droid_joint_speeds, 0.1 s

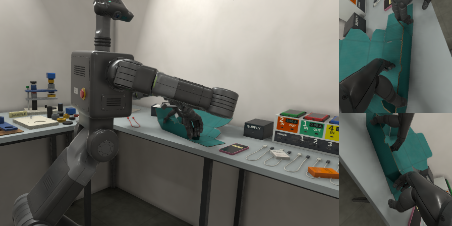R joints 75 43 -92 125 35 -72 52, 416 -104 40, 12 -20 -97, 83 55 -1, 36, tips 15 21 124, 21 73 126, 4 72 125, -12 73 122, -28 75 109. L joints 59 30 -62 101 53 -89 10, 462 110 36, -12 34 -93, -66 67 33, 96, tips 15 9 122, 21 -104 125, 4 -106 125, -13 -106 122, -28 -104 102. Torso joints 306. Base. Camera -407 -1064 395, 57 80 -19, 82 -57 5

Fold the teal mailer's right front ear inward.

[0.39, 0.01, -0.22, -0.45, 0.83, 0.65, -1.03, 0.62, 0.000, 0.000, 0.000, 0.000, 0.000, 0.000, 0.000, 0.000, 0.000, 0.000, 0.000, 0.000, 0.000, 0.000, 0.000, 0.01, 0.00, 0.01, 0.01, 0.01, -0.01, 0.00, 0.00, 0.000, 0.000, 0.000, 0.000, 0.000, 0.000, 0.000, 0.000, 0.000, 0.000, 0.000, 0.000, 0.000, 0.000, 0.000, -0.005, 0.000, 0.000, 0.00]
